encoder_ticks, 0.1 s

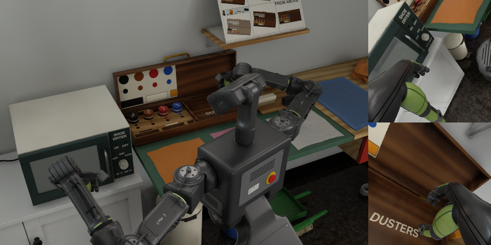R joints 95 76 -77 120 -124 82 -117, 488 -370 106, 20 -8 -98, 92 -34 21, 48, tips 15 16 125, 24 78 126, 7 78 125, -10 40 66, -22 39 60. L joints 89 114 -62 110 124 -93 -42, 235 473 122, -6 6 -100, -70 71 9, 96, tips 15 12 123, 21 -106 124, 4 -106 125, -13 -107 122, -28 -104 102. Torso joints 276. Base. Camera -673 814 1056, 64 -52 -57, -63 -78 0
3124,2909,1174,3409,633,2983,714,48,15,16,125,24,78,126,7,78,125,-10,40,66,-22,39,60,3064,3349,1346,3295,3455,989,1572,96,15,12,123,21,-106,124,4,-106,125,-13,-107,122,-28,-104,102,276,0,0,2048

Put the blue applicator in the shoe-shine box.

3115,2966,1181,3393,624,2974,697,48,15,16,125,24,79,126,7,78,125,-10,40,66,-21,39,59,3064,3349,1346,3295,3455,989,1572,96,15,12,123,21,-106,124,4,-106,125,-13,-107,122,-28,-104,102,276,0,0,2048
